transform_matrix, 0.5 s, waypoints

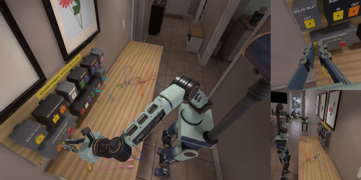R 645 455 381, 88 -2 -48, -2 -100 2, 10. Base. Camera 335 625 992, 13 -69 -71, -97 -25 7
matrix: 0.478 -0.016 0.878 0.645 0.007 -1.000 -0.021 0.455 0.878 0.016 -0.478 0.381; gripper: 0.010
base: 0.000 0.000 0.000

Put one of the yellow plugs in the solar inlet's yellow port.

matrix: 0.522 0.006 0.853 0.733 0.006 -1.000 0.004 0.463 0.853 0.004 -0.522 0.376; gripper: 0.000
